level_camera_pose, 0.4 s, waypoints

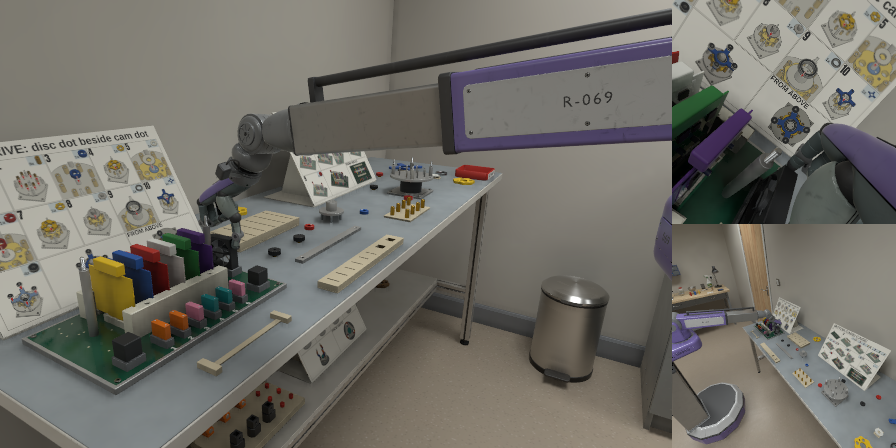R -217 319 849, 5 100 -6, -86 8 51, 31, tips 14 9 123, 15 79 123, 7 32 70, -8 29 64, -17 31 56. Base. Camera 394, 1 32 95, 100 -2 0
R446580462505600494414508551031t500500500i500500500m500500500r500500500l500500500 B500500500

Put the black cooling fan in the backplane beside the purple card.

R447582462501600497414502551016t501521496i502479498r500500498l501499501
